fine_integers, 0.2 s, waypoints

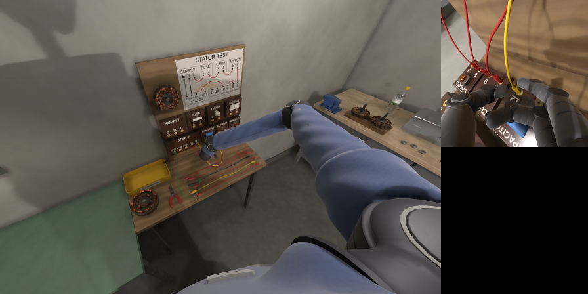R 955 -272 122, 80 -43 -43, 21 86 -46, 0, tips 0 -24 169, 15 15 178, -15 -25 120. Base. Head -20 45. Camera 135 -34 931, 66 -23 -72, -34 -94 0
95503,-27189,12232,-509,20771,-6456,0,0,-2387,16859,1517,1466,17798,-1517,-2503,11961,0,0,0,-3424,7920

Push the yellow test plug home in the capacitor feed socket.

95464,-27402,12025,-506,20703,-6473,0,0,-2409,16942,1517,1452,17802,-1517,-2530,12001,6,3,3,-3419,7919
